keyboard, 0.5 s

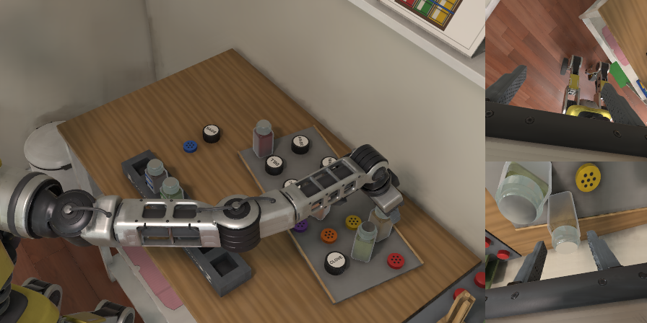R 317 1043 809, 35 91 19, -49 1 87, 60. L -662 804 1087, 0 100 0, 95 0 -31, 110. Base. Camera 1973, 0 74 67, 100 0 0

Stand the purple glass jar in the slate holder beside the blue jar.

R> f30 x57
